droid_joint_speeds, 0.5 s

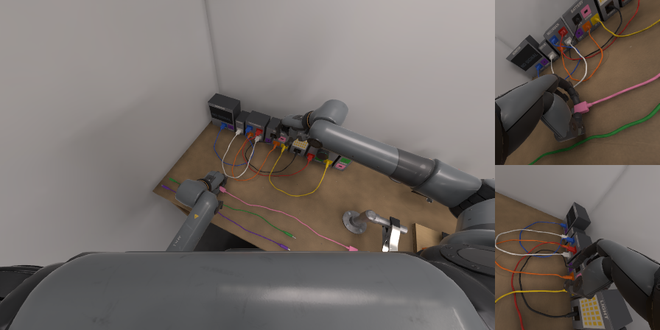R joints 32 64 -48 118 50 -48 27, 561 -151 979, 3 6 -100, 83 56 5, 12, tips 25 24 124, 26 72 125, 6 35 76, -12 33 68. L joints -22 13 -31 119 -4 -55 10, 412 117 825, 3 -3 -100, -95 32 -4, 6, tips 17 -30 107, 25 -59 109, 6 -44 65, -13 -41 58. Torso joints 746. Base. Head 0 58. Camera 119 0 1487, 53 0 -85, 0 -100 0

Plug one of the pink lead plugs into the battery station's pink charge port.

[0.00, 0.00, 0.00, 0.00, 0.00, 0.00, 0.00, 0.87, 0.000, 0.000, 0.000, 0.000, 0.000, 0.000, 0.000, 0.000, 0.000, 0.000, 0.000, 0.000, 0.17, 0.26, 0.35, 0.10, 0.52, -0.15, -0.16, 1.00, 0.002, -0.009, -0.003, -0.001, 0.007, -0.004, 0.000, -0.002, -0.003, 0.000, -0.003, -0.003, 0.000, 0.000, 0.000, 0.000, 0.00, 0.00]
